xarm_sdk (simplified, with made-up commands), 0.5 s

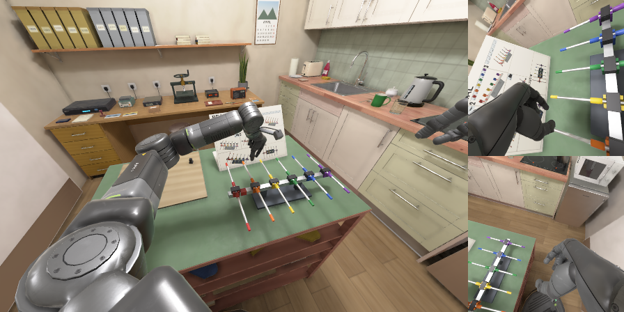R 467 -70 418, 1 48 -88, 67 -66 -34, 21, tips 15 22 124, 15 72 125, 6 43 75, -10 41 66, -22 40 60. L 548 321 142, -17 12 -98, -99 -4 16, 12, tips 15 -28 124, 15 -66 125, 6 -43 74, -10 -40 66, -21 -39 59. Base. Head 38 36. Camera 75 55 556, 62 50 -61, 62 -79 -2
right.set_servo_cartesian([467.4, -69.9, 417.7, -158.6, -19.1, 38.4])
right.set_gripper_position(186)
right.move_thumb(14.8, 21.6, 124.1)
right.move_index(15.2, 71.6, 125.2)
right.move_middle(6.5, 43.5, 74.6)
right.move_ring(-9.7, 40.6, 65.8)
right.move_little(-21.6, 39.5, 59.8)
left.set_servo_cartesian([548.3, 321.3, 142.1, 170.6, 7.0, -88.7])
left.set_gripper_position(105)
left.move_thumb(15.2, -27.7, 123.8)
left.move_index(15.4, -66.0, 124.8)
left.move_middle(6.2, -43.2, 73.8)
left.move_ring(-10.0, -40.4, 65.7)
left.move_little(-21.0, -38.8, 59.2)
base.move(0.0, 0.0, 0.0)
head.move(38.1, 36.1)

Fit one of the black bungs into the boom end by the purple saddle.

right.set_servo_cartesian([476.6, -45.9, 376.7, -142.7, -15.4, 17.5])
right.set_gripper_position(193)
right.move_thumb(14.7, 20.8, 124.2)
right.move_index(15.1, 72.3, 125.3)
right.move_middle(6.4, 43.5, 74.7)
right.move_ring(-9.8, 40.7, 65.9)
right.move_little(-21.5, 39.5, 59.9)
left.set_servo_cartesian([483.4, 439.0, 135.6, 170.0, 5.8, -72.1])
left.set_gripper_position(153)
left.move_thumb(14.6, -24.1, 124.6)
left.move_index(14.8, -69.6, 125.5)
left.move_middle(6.1, -43.7, 74.5)
left.move_ring(-10.0, -40.4, 66.6)
left.move_little(-20.6, -38.8, 59.8)
